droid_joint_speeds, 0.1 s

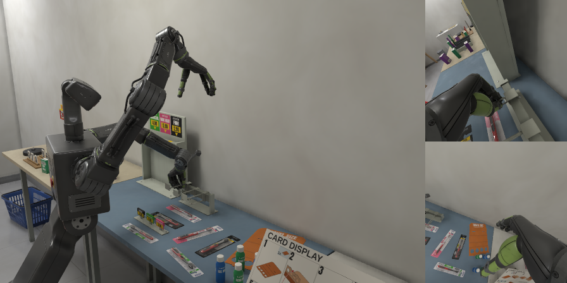R joints 150 24 -99 71 110 -98 46, 440 -118 651, 0 0 -100, 100 0 0, 96, tips 15 -12 123, 21 106 124, 4 106 125, -13 107 122, -28 104 102. L joints 93 35 -121 75 68 -86 153, 572 360 107, 24 5 -97, 22 -98 1, 0, tips 15 -40 125, 22 -50 126, 4 -49 125, -13 -47 122, -28 -50 109. Torso joints 446. Base. Camera -167 -1473 863, 43 86 -26, 89 -45 -1

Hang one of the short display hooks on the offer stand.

[0.00, -0.01, 0.00, -0.02, 0.00, -0.01, -0.01, 0.00, 0.000, 0.000, 0.000, 0.000, 0.000, 0.000, 0.000, 0.000, 0.000, 0.000, 0.000, 0.000, 0.000, 0.000, 0.000, 0.35, 0.02, -0.21, 0.15, 0.23, -0.04, -0.03, 1.00, 0.000, 0.000, 0.000, 0.000, 0.000, 0.000, 0.000, 0.000, 0.000, 0.000, 0.000, 0.000, 0.000, 0.000, 0.000, -0.004, 0.000, 0.000, 0.00]
